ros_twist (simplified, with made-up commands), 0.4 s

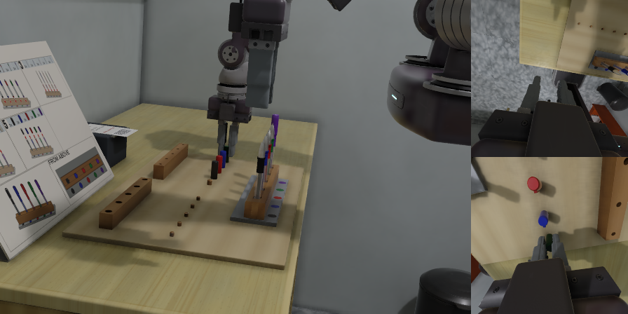R 478 -232 38, 0 0 -100, 100 -1 0, 14. L 347 320 256, 0 0 -100, 1 -100 0, 34. Base. Camera 256 1071 369, 15 -96 -25, -98 -17 9

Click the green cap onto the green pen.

right_twist: {linear: {x: -0.040, y: 0.060, z: 0.143}, angular: {x: 0.00, y: 0.00, z: 0.00}}
right_gripper: {position: 0.000}
left_twist: {linear: {x: 0.000, y: 0.000, z: 0.000}, angular: {x: 0.00, y: 0.00, z: 0.00}}
left_gripper: {position: 0.034}
cmd_vel: {linear: {x: 0.000, y: 0.000}, angular: {z: 0.000}}
